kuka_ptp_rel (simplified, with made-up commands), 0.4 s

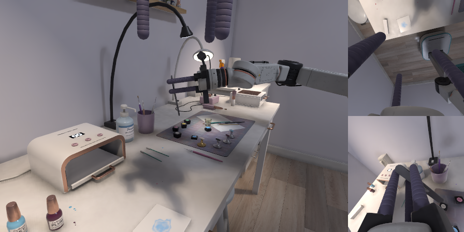R joints 97 25 90 104 4 61 42, 735 122 229, 87 46 -18, 49 -78 37, 29. L joints 159 -16 -54 83 65 -117 -9, 495 444 372, 0 0 -100, 0 -100 0, 116. Torso joints 515. Camera 349 713 349, 50 -80 -31, -84 -54 3

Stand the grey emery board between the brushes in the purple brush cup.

R: PTP_REL {A1 -3.96, A2 -3.20, A3 1.77, A4 -4.37, A5 -15.10, A6 9.70, A7 11.45}
R: GRIP(0.3)
